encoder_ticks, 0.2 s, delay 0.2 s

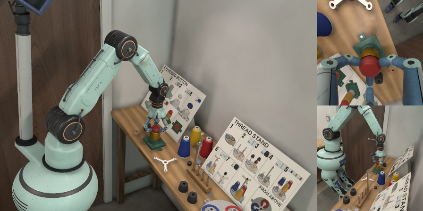R joints 4 32 106 0 35 -109, 473 -35 87, 0 -1 -100, -25 97 -1, 41, tips 0 -30 132, 25 15 132, -25 13 132. Torso joints 287. Base. Camera -537 -894 1051, 65 55 -52, 68 -73 8
2092,2415,3250,2049,2444,813,41,0,-30,132,25,15,132,-25,13,132,287,0,0,2048

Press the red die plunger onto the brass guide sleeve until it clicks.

2092,2434,3245,2050,2432,812,26,0,-16,126,5,3,119,-4,2,119,287,0,0,2048
